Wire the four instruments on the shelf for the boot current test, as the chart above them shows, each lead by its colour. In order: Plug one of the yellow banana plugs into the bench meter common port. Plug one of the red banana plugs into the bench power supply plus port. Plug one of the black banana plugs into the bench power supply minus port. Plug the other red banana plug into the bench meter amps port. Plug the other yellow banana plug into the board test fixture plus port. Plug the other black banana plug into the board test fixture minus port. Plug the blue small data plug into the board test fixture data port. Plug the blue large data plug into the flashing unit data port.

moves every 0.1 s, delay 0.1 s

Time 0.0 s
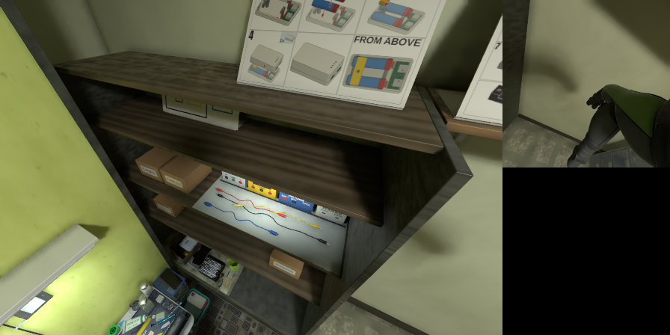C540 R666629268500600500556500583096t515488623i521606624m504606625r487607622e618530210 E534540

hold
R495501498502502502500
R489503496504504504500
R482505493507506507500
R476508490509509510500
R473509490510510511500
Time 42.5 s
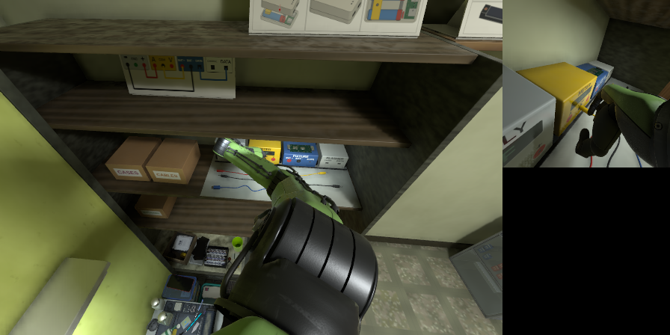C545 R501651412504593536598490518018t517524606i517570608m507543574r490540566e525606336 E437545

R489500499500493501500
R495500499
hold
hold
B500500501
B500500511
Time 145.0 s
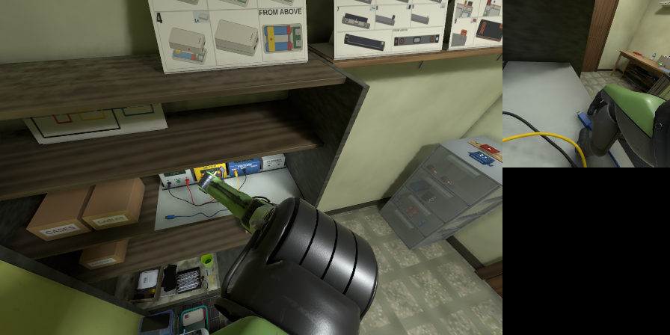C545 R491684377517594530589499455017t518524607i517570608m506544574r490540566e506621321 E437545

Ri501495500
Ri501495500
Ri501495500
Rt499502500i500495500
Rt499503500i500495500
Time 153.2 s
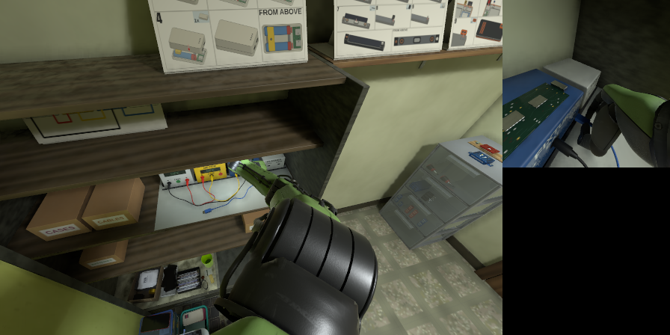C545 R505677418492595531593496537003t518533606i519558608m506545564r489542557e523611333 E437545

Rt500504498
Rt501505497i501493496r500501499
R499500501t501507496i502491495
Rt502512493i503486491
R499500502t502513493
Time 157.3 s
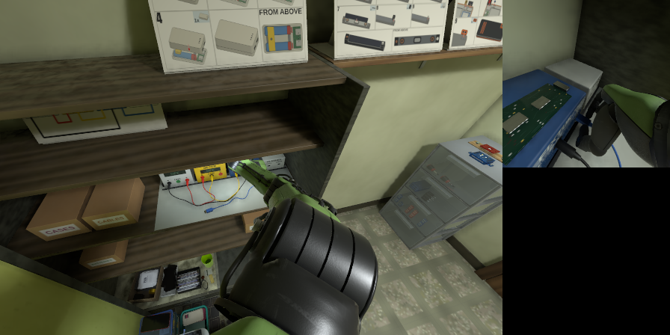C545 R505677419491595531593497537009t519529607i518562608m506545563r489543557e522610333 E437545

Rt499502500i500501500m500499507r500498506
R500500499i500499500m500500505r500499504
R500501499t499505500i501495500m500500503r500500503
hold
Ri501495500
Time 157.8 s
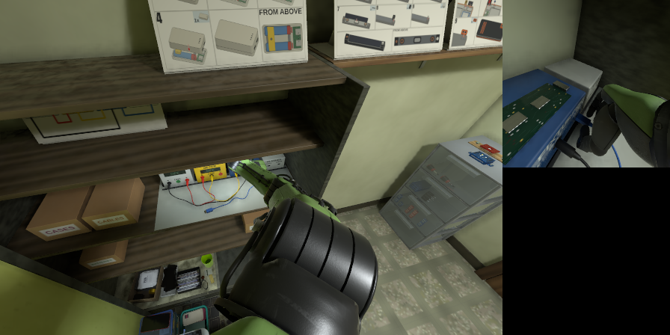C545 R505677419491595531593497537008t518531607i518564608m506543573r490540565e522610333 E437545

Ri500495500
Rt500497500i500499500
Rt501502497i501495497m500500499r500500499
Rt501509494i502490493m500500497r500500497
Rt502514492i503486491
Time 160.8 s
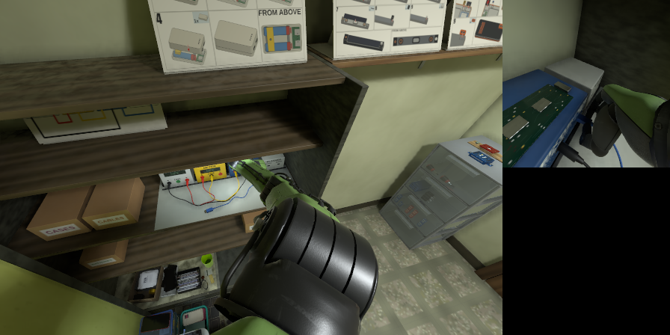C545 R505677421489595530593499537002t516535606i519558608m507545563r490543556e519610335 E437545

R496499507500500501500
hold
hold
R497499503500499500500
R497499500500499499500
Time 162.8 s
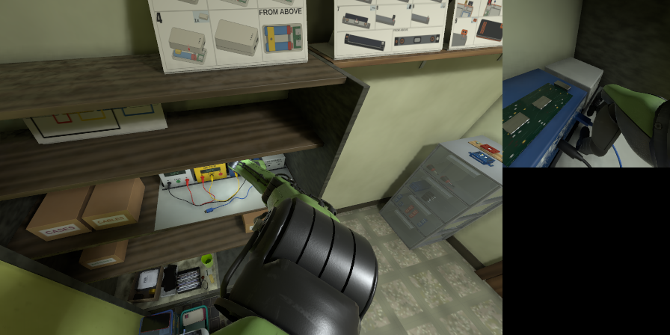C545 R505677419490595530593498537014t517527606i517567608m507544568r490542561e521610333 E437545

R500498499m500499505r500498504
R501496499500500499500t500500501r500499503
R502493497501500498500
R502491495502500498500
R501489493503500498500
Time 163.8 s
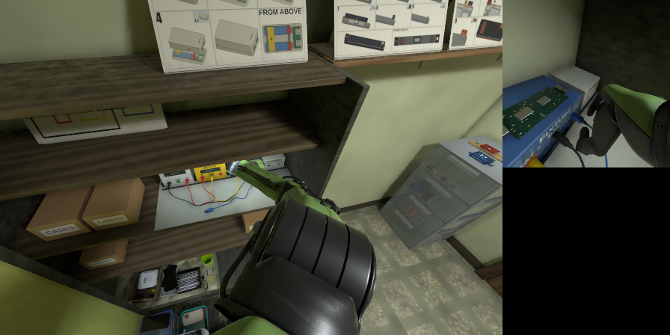C545 R499671413489594534587493549013t517527607i517567607m507543574r490541566e531612330 E437545

R469501484499482501500t500498499i500502500
R470501482499482501500
R471501481499482501500t500498500
R471501480499482501500
R471501478500482502500
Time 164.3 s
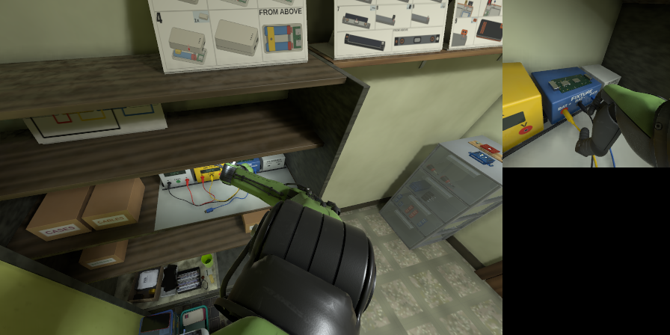C545 R485671404479594527568495573016t517525606i517569608m507543574r490541566e534614326 E437545

R471501476500482502500
R471501474500482502500
R471501472500482502500
R472502470500482503500
R473502469501482504500
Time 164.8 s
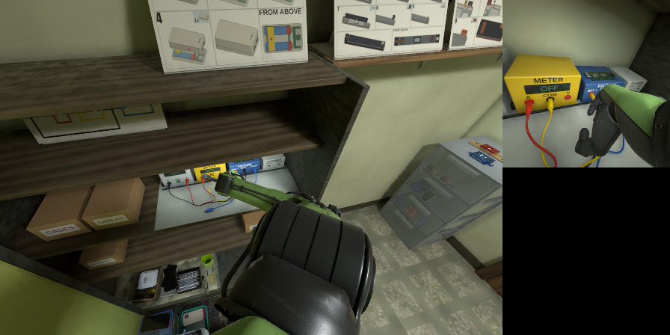C545 R467671389467593516536497593017t517525607i517569608m507543574r490541566e538618319 E437545

R473502466501482504500
R473503463500482505500
R473504460500482505500
R473505457500483506500
R477505460500485506500
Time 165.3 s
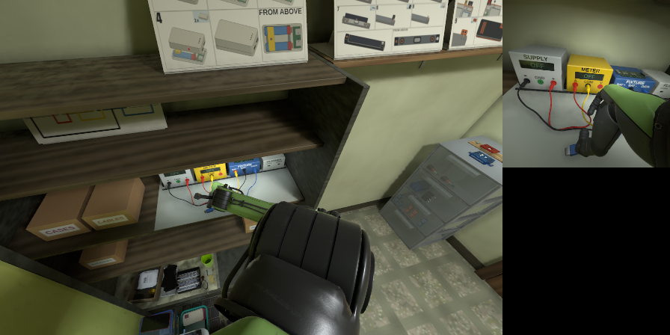C545 R452672369456590504503497600017t517525607i517569608m507543574r490541566e540624310 E437545

R483503469500489505500
R490502480500494504500
R496501491
hold
R500501499500500500500
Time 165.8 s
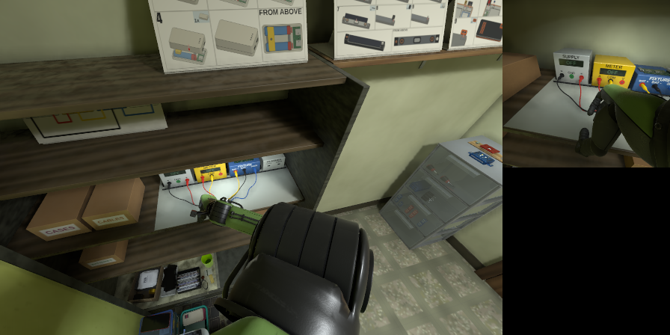C545 R445673358450587498489497599017t517525607i517569608m507543574r490541566e540627304 E437545

hold
B500500496
B500500484
B500500473
B500500472
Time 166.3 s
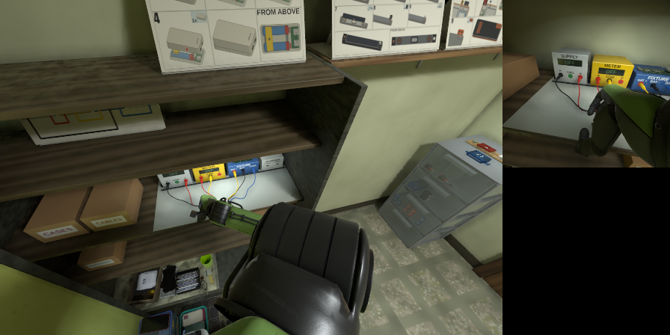C545 R446673358450587498489497599017t517525607i517569608m507543574r490541566e541627304 E437545

B500500484
hold
hold
R497501500 B500500500
R497501500500499500500
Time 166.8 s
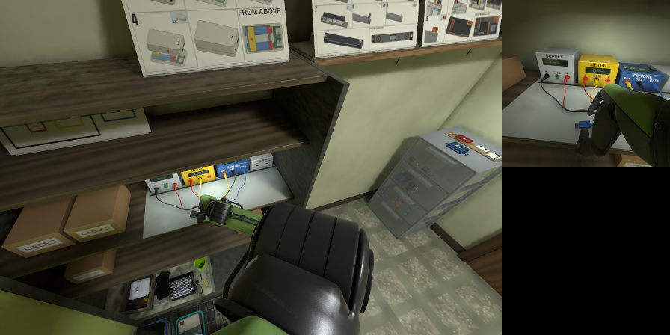C545 R445673358450587497489497599017t517525607i517569608m507543574r490541566e540627304 E437545

hold
hold
R499500499
hold
hold
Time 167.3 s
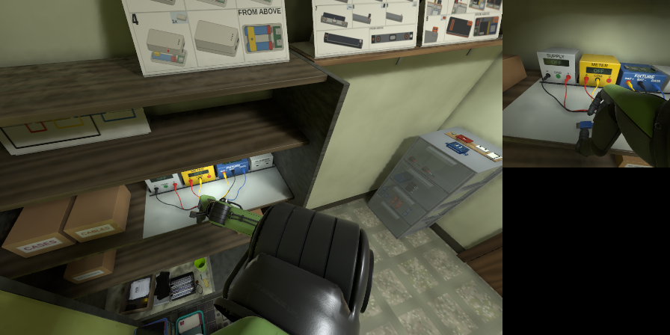C545 R445674357450587497488496599017t517525607i517569608m507543574r490541566e539627304 E437545

hold
hold
hold
R500500500
R500501500
hold
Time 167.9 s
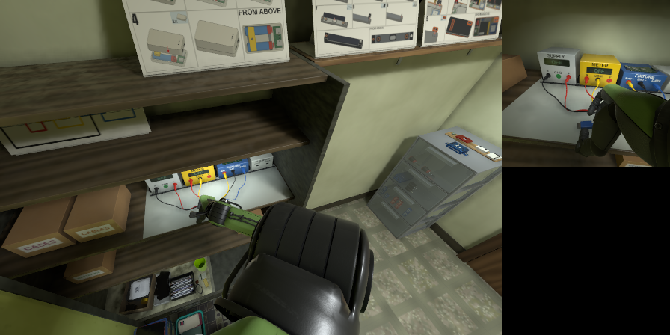C545 R445674357450587497488496599017t517525607i517569608m507543574r490541566e539627304 E437545

R500500500
hold
hold
R499504506501500499500
R499509511
R499514513500501498500
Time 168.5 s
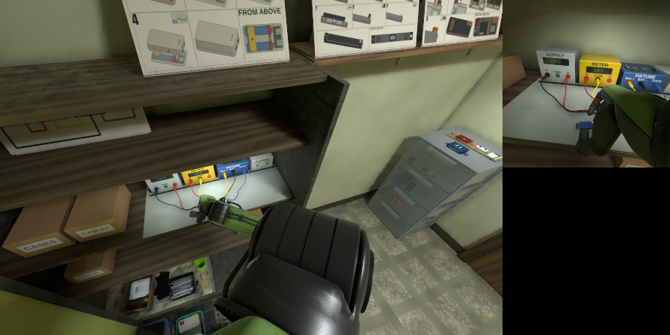C545 R444675359451587498488496599017t517525607i517569608m507543574r490541566e539627304 E437545

R499517513500501498500
R499517508500500499500
R501515503499500499500
R501509501
R500505500
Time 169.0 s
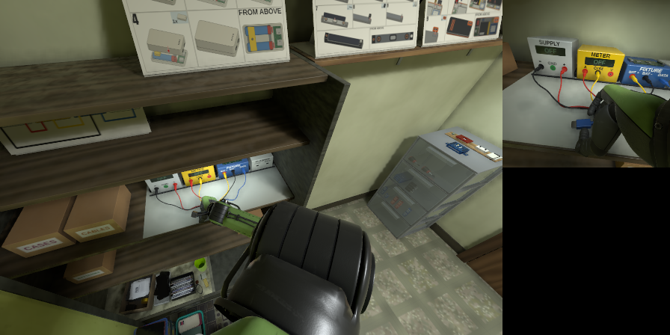C545 R444684363453588498489497599017t517525607i517569608m507543574r490541566e534629304 E437545

R500503500i500501500
hold
Rt499499500
Rt500504500i500496500
Ri500495500
hold
Ri501495500
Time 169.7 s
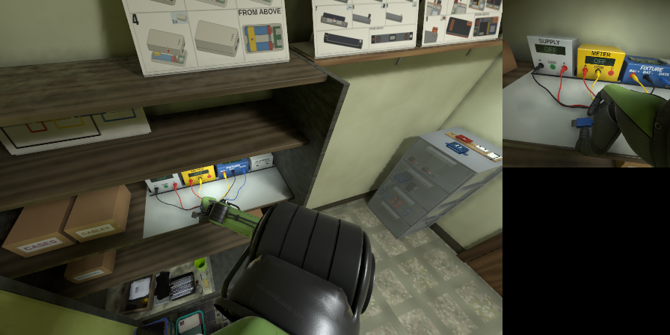C545 R444684364453588498489497599013t518527606i517568608m507543574r490541566e533629304 E437545

Rt499502500i500495500
Ri500495500
Rt499502501i500495500
Rt500503501i501495500
Rt500503500i501494499
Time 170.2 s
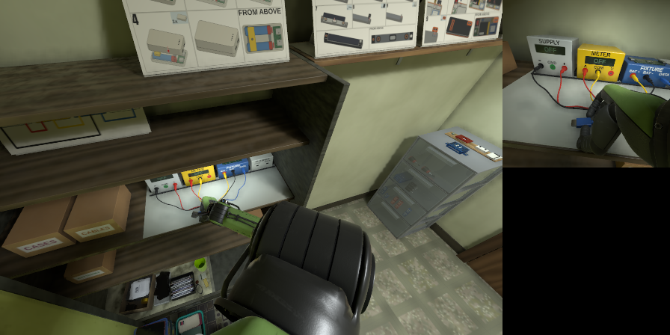C545 R444684364453588498489497599007t518530606i518562608m507543574r490541566e533629304 E437545

Rt500502500i500499499
Rt500501499i501497498
Rt500503499i501495498m500500497r500500497
Rt500503499
Rm500500497r500500497
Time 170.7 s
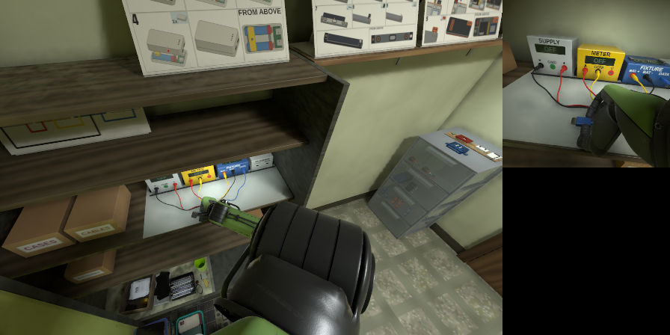C545 R444684363453588497489497599005t518532606i519560608m507543572r490541564e533629304 E437545

Rm500500497r500500497
Rt499503499m500500497
Rm500500497r500500497
Rt500504498i501494497m500500497r500500497
R501500500t500507497i501491496m500500497
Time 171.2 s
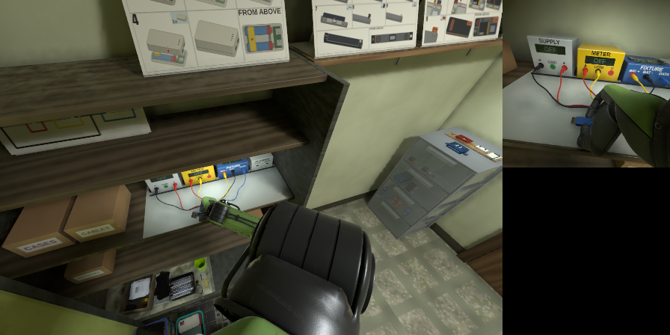C545 R444684363453588498489497599004t518532606i518560608m507543568r490541560e533629304 E437545

R501497500t500508496i502490495m500500497r500501498
R500494500t499507497i501492496m500501498r500501498
R501491500501500501500t499504498i501494497m500501498
R504486504501501500500i500495498r500501499
R508482510501504499500i501495498
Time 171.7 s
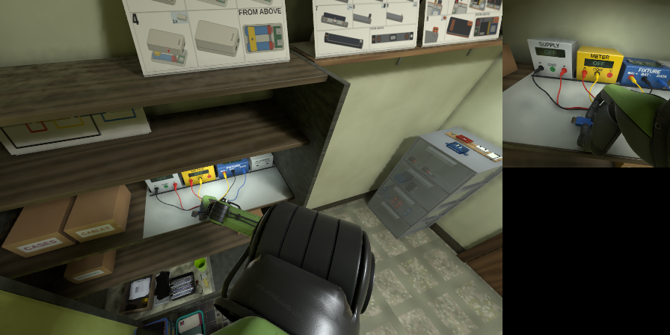C545 R445680364453588499490496599004t518532606i518559608m507544564r490542557e536628305 E437545

R517481521500509498500
R526483531500514497500t500503498m500500501r500500501
R530485534499517497500
R531488533499518497500
R531491531500518497500
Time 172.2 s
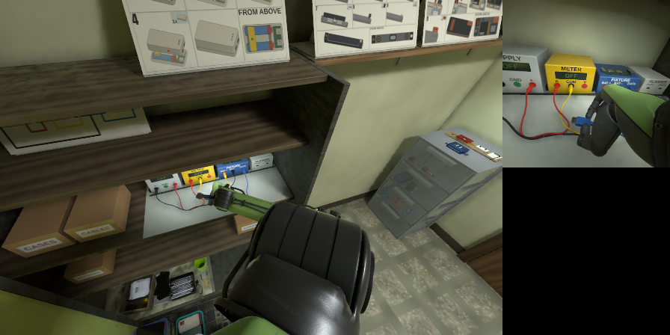C545 R457672377457590508512497599005t518532606i518560608m507544564r490542557e540622314 E437545

R531493529500518497500
R531495527500518497500
R531497526500518497500
R531498524500518497500
R531498522501518498500
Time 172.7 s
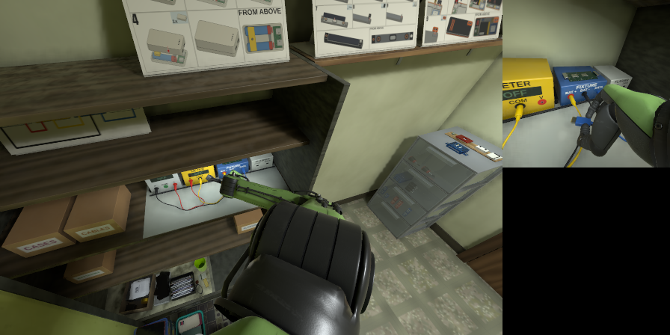C545 R476670394468592522548495588005t518532606i518560608m507544564r490542557e542614322 E437545

R531497520501518498500
R532498519501518498500
R532498518502518499500
R531497517502518499500
R531497516503517499500
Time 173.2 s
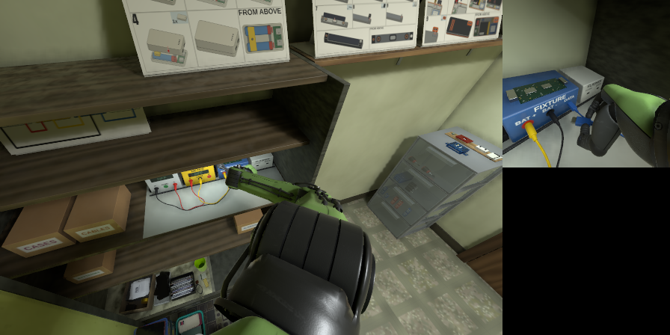C545 R492670404479592533572492569005t518532606i518560608m507544564r490542557e541612326 E437545

R532496515503517499500
R532495514503518499500
R531495512503518499500
R531495511504518499500
R532494510505517499500
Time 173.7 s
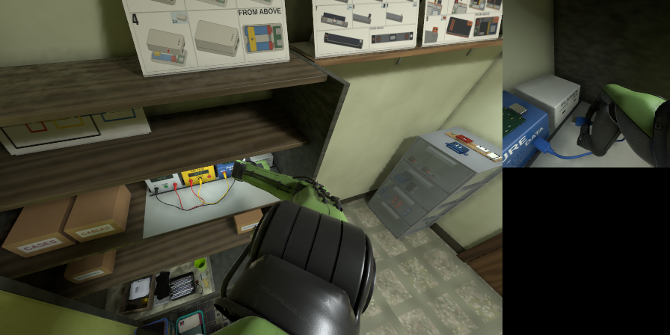C545 R511668413495590544592487537005t518532606i518560608m507544564r490542557e539609330 E437545

R532493510505517499500
R531494508505517499500
R525494506504514499500
R517495504503510499500
R509497501502505500500
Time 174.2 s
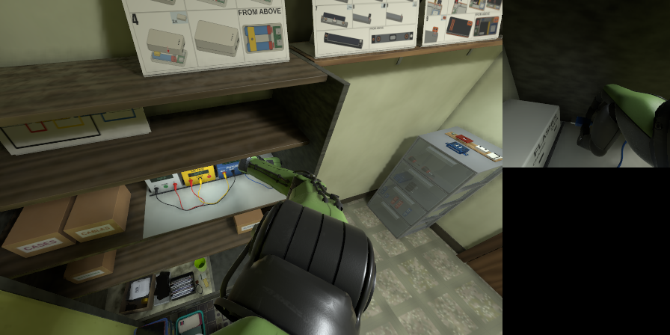C545 R525665417508586550598484512005t518532606i518560608m507544564r490542557e538607332 E437545

hold
hold
hold
R500500500
R500505500e500505500
R500513500e500513500
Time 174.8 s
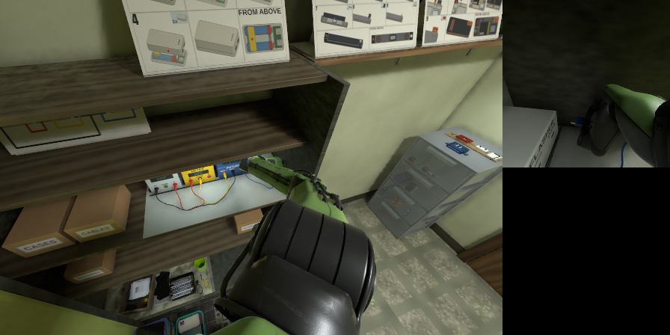C545 R527664417509585551598484509005t518532606i518560608m507544564r490542557e538606333 E437545

R500520500e500519500
R500521500e500521500
R499517500e500519500
R499509500e500511500
hold
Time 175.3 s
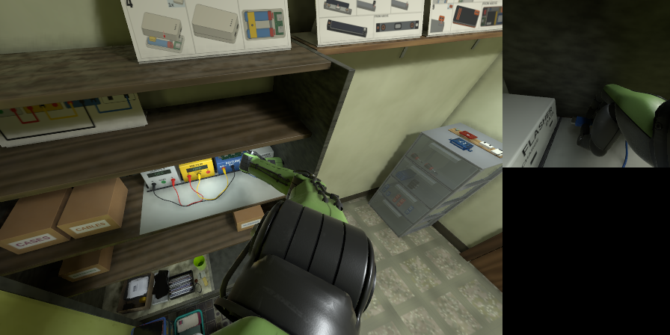C545 R527665417509585551598484509005t518532606i518560608m507544564r490542557e537606332 E437545

hold
hold
hold
R493492502502500501500
R488486504503500502500
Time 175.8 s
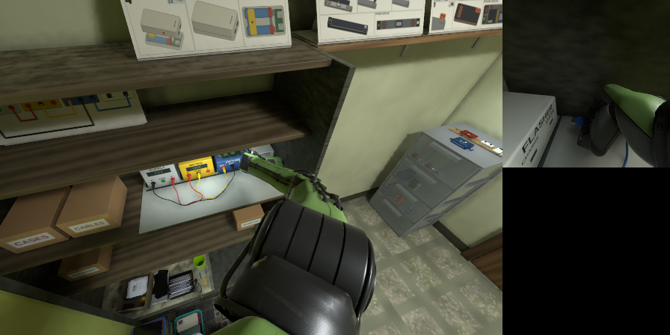C545 R526664417509585552598484509005t518532606i518560608m507544564r490542557e537606333 E437545

R497497501500500500500
R508512498497500499500
R507515505497499501500
R500510514498498503500
R497505513498498503500t500504498i501494497
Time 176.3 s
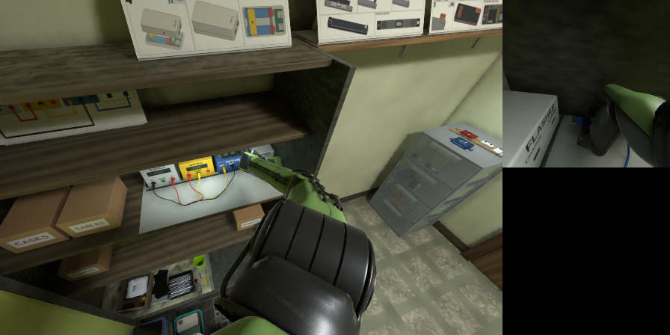C545 R526665419507586551599486510005t518532606i518560608m507544564r490542557e536606333 E437545

R497502507t499505498i501493497m500500499r500501499
R498501503i501494497
Rt499504498
R500500500501500500500t500504498
Rm500500501r500499501
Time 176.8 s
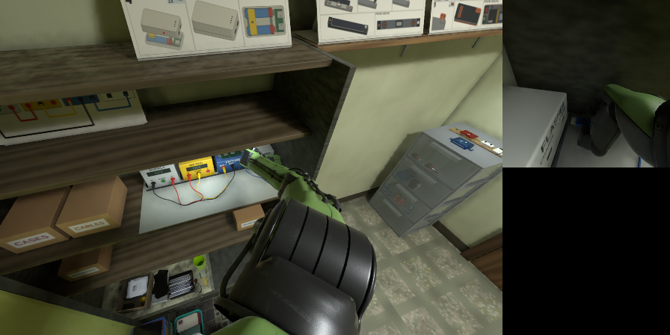C545 R525667423504587549599489512004t518532607i518559608m507544564r490543556e532606335 E437545

R500500501500500500500
hold
hold
hold
hold
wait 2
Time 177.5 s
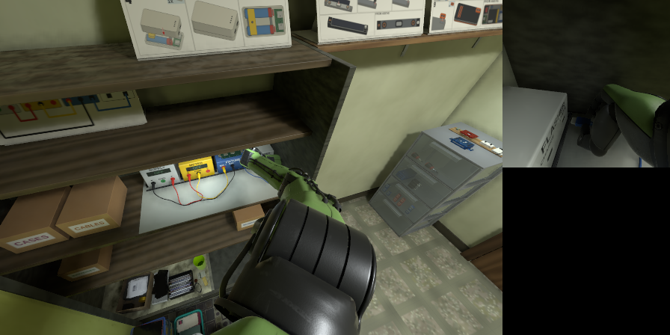C545 R525667423503587549599489512005t518532607i518559608m507544564r490542557e532606335 E437545

hold
R499499501
R499498503499499499500
R499498504498498499500
R499498504499498499500
R499499504499498500500
R499499504
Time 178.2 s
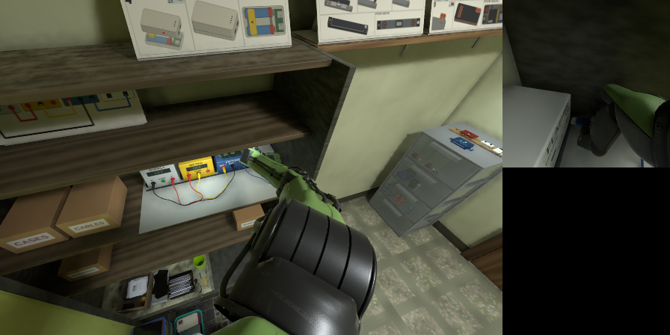C545 R525666425503588547598489515005t518532607i518559608m507544564r490542557e531605335 E437545

R498499503
R499500503500500501500
R499500503
R499500502
R499500502499500500500
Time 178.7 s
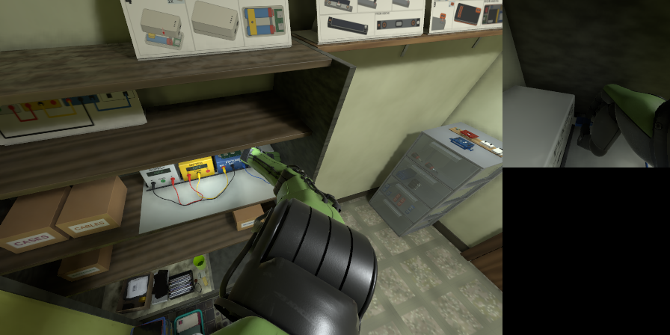C545 R524666427501588547598491515005t518532607i518559608m507544564r490542557e529605336 E437545

R499500502
R499500502500500501500
R499500502
Rt500505498
Rt500506497i501493496m500500499r500501499
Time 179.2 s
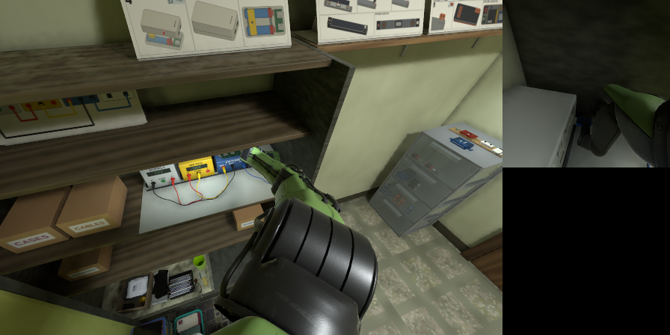C545 R524666428500589546598492515004t518532607i518559608m507544564r490542557e527605337 E437545

Rt501507497i502492496
Ri502491496
Rt501510495i502489494
R500500502t502515492i503484491
R499500502t502516492
R499500502m500501499
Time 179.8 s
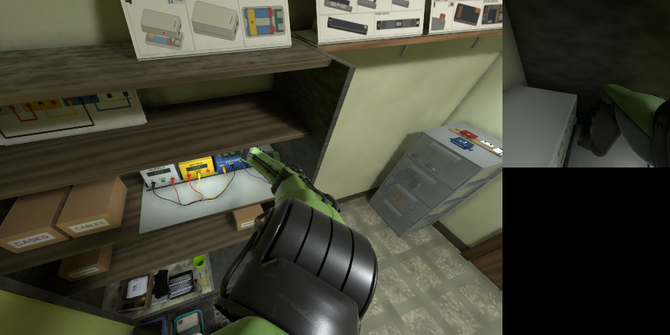C545 R524666428500589546598492516004t517533606i518559608m507544564r490543556e527604337 E437545

R500500503t502516491i503484490
R500500503500500500500
R499500503
R499500504500500501500
hold
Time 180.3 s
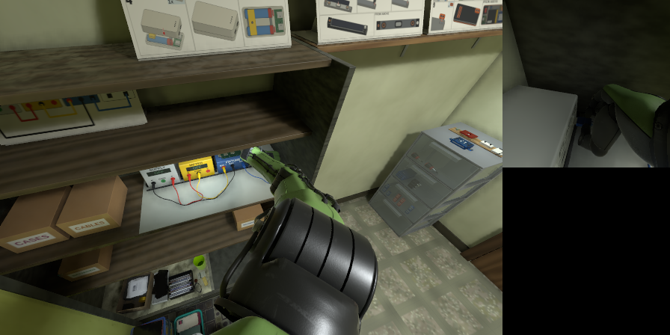C545 R523666429500589546598492516004t517533606i520559609m507545563r490543556e527604338 E437545

hold
R499500503
R499500504
R498500504499500501500
R498500504
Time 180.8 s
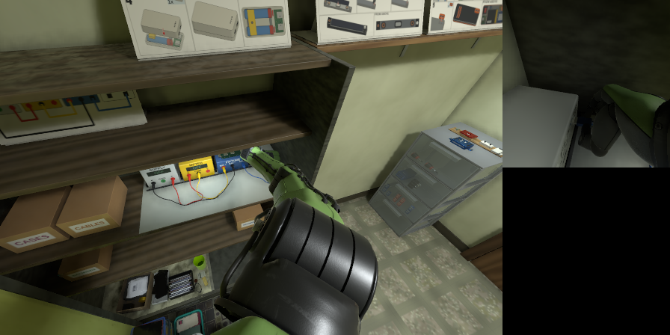C545 R523667429499589546599493516004t517533606i521559609m507545563r490543556e526604338 E437545

R498500504
R499500504t504515492r500500499
R499500505
R499500505500500501500
R498500505
R498500506
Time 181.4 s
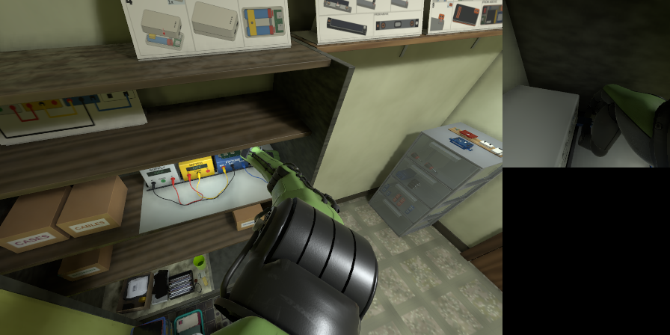C545 R523667430498589545599494515004t517533606i521559609m507545563r490543556e524604339 E437545

hold
hold
hold
R499499502
R500499501
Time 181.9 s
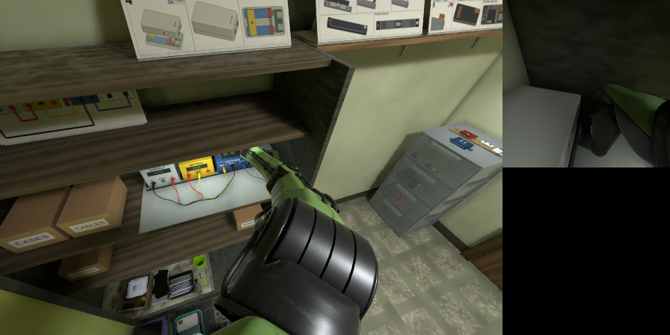C545 R523667430498589545599495515004t517533606i521559609m507545563r490543556e524603339 E437545

R500500500500500499500
R501499498501500498500
R501499497
R501499497t503511495i500487492
Rt503509496i500489494
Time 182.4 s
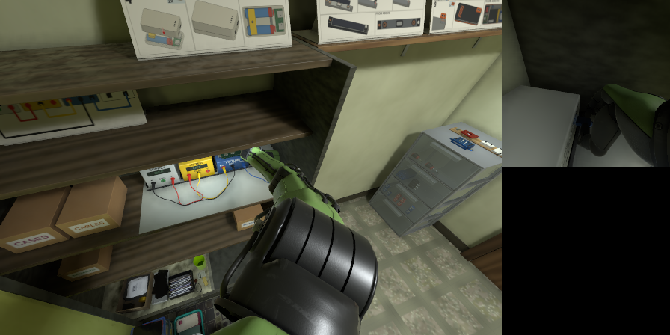C545 R523667429499589546599493516004t519533607i521559609m507545563r490543556e526604337 E437545

Rt503511495i501488493
Rt503513493i502487492
Rt502515492i501486490
Rt502516491i500484489
Rt501513494i500487492
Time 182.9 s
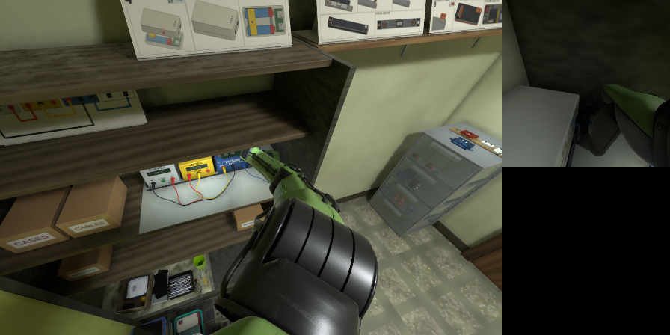C545 R523667429499589546599493515005t520532607i520558609m507545563r490543556e526604337 E437545

Rt501505498i502495497
Rt500499500i502500500
Rt500498500i502502500
Rt500496500i501504500
Rt500496500i501504500
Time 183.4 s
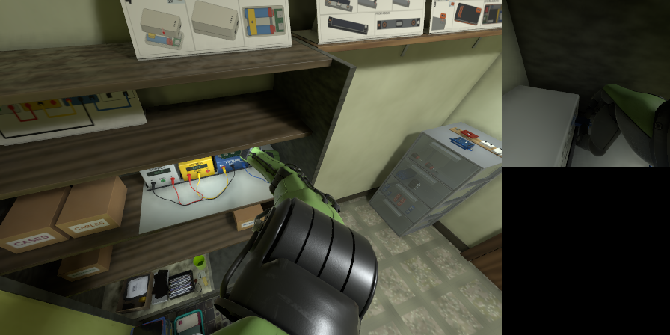C545 R523666429499589546599493515007t520531607i521559609m507545563r490543556e526604337 E437545

Rt499495500i499506500m500499505r500498504
R500500500t498499499i498504499m500498507r500499505
Rt498501499m500498507r500499505
Rt498502499i498500499m500500506r500499506
Ri498500500m500500505r500499505
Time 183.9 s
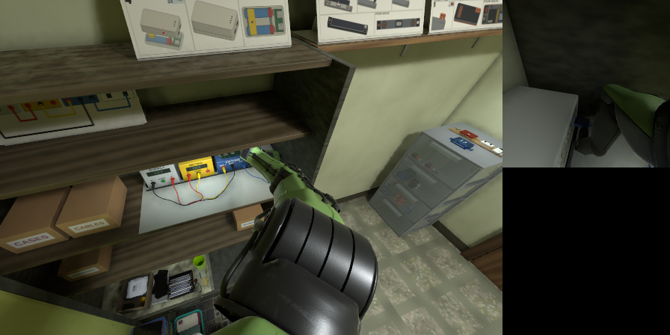C545 R523666429499589546599493515013t519527607i520566608m507543569r490542560e526604337 E437545

R500501500r500499504
R500502500t500504500i500496500r500499502
Rt500505500i500495500
Ri500495500r500500501
Rt500498500i500495500
